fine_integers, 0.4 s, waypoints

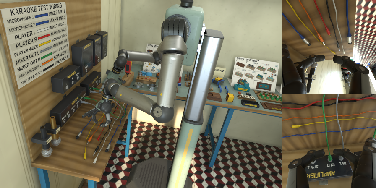R 503 -60 142, 38 9 -92, -8 100 6, 20, tips 0 -20 128, 23 98 134, 0 18 131, -23 100 132. L 398 312 112, 15 41 -90, -94 34 0, 19, tips 0 19 129, 23 -103 129, 0 -17 131, -23 -102 130. Base. Camera 12 1140 821, 17 -86 -48, -97 -24 9
50270,-6001,14194,-883,27415,1050,2001,0,-1981,12839,2303,9769,13351,0,1790,13100,-2303,9982,13162,39848,31164,11238,-15833,22497,3574,1871,0,1915,12898,2303,-10277,12893,0,-1726,13064,-2303,-10219,12952,0,0,0

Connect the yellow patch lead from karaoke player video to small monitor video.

42436,-8900,12445,4103,27032,-259,1853,0,-1865,12880,2303,10350,12822,0,1753,13076,-2303,10251,12902,39778,37686,9158,-20549,18705,4530,1863,0,1946,12909,2303,-10269,12902,0,-1777,13078,-2303,-10172,12974,-3,-2,-1
